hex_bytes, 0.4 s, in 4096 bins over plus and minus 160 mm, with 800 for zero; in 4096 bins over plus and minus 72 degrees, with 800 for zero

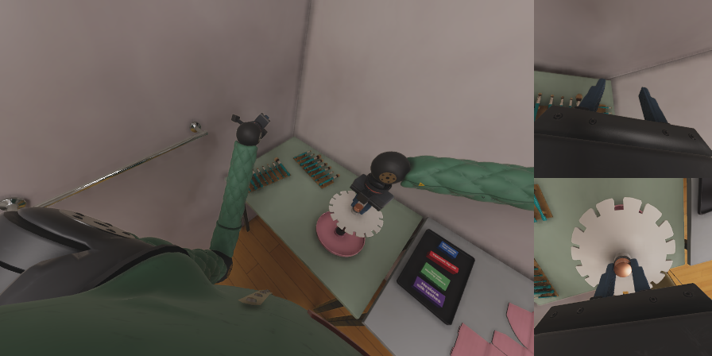R 329 561 330, 0 100 1, 57 1 -82, 27. L -27 460 706, 18 37 91, 66 -73 17, 60. Base. Camera 1563, 0 77 64, 100 0 0

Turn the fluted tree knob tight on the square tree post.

80080E7FE7FC8019F7C578018027FA80080080074B800800800
